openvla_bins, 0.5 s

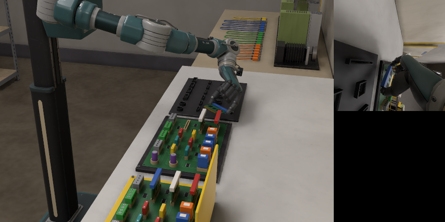R 183 -16 1494, -55 83 -7, 61 34 -72, 48, tips 14 5 124, 15 91 125, 6 45 63, -10 42 56, -22 41 51. Base. Camera 697, 0 -90 -44

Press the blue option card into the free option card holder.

122 109 115 133 144 113 87 128 128 128 128 128 128 128 128 128 128 128 128 128 128 128 128 128 128
